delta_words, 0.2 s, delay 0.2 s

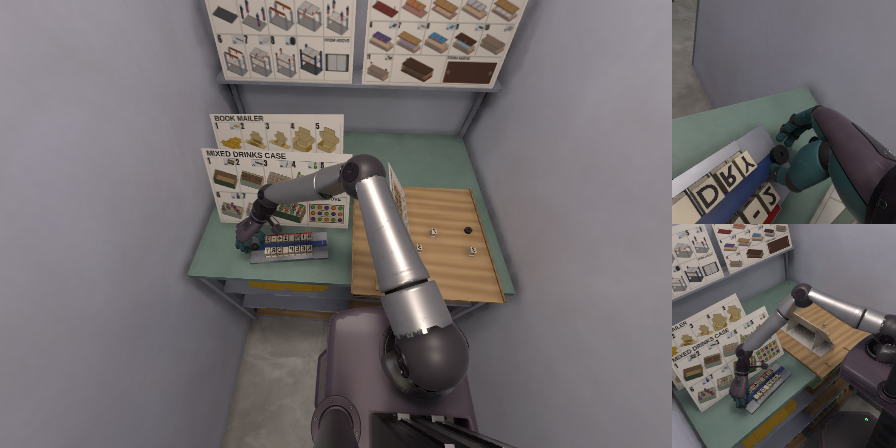R -300 798 413, -2 100 -1, -87 -3 -49, 32, tips 15 23 124, 24 70 125, 7 71 125, -9 40 66, -21 39 60. Base. Head 3 57. Camera 841, 0 84 54, 100 0 0

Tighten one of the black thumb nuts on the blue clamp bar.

R up 1 away 2 tipnear 1 ccw 23 tipleft 1 close 24t500508501i500491500m500490500r500500500l500500500 B500500500
